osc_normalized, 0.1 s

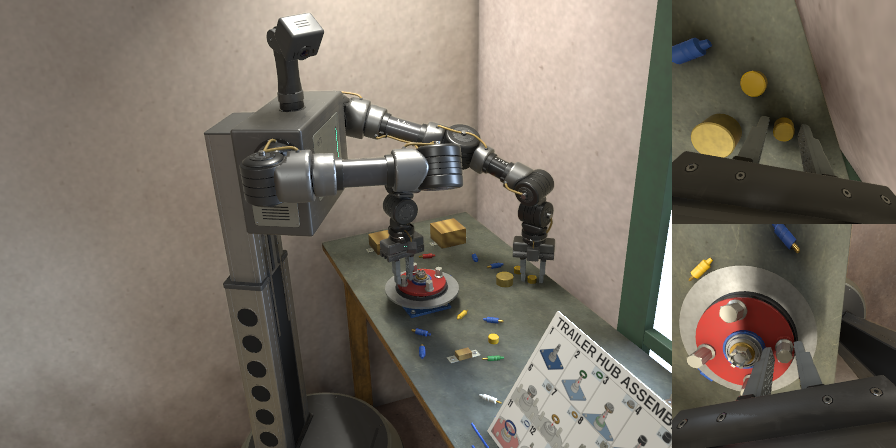R 307 24 95, 0 0 -100, -75 -67 0, 27. L 647 204 14, 0 1 -100, 100 -6 0, 39. Base. Camera 607 -1437 971, -28 86 -43, 96 27 -9

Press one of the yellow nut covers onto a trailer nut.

[0.001, 0.000, 0.002, 0.000, 0.000, 0.000, 0.82, 0.000, 0.000, 0.000, 0.000, 0.000, 0.000, 0.28, 0.000, 0.000, 0.000]
